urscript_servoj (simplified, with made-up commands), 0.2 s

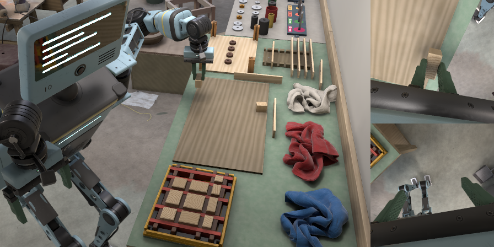R joints 22 137 42 106 139 -93 42, 414 -278 273, 0 0 -100, 0 -100 0, 110. L joints 109 123 -57 124 108 -100 -54, 245 544 114, 1 1 -100, -87 -50 -1, 23. Torso joints 261. Base. Camera 999 -546 930, -47 62 -62, 80 60 -1
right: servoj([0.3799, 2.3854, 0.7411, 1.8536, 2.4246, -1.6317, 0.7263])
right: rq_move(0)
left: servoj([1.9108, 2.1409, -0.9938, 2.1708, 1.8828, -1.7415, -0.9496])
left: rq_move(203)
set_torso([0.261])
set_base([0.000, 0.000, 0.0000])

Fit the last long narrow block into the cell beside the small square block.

left: servoj([1.8338, 2.0233, -0.8754, 2.2229, 1.9231, -1.7472, -0.6071])
left: rq_move(255)
set_base([0.000, 0.000, 0.0001])
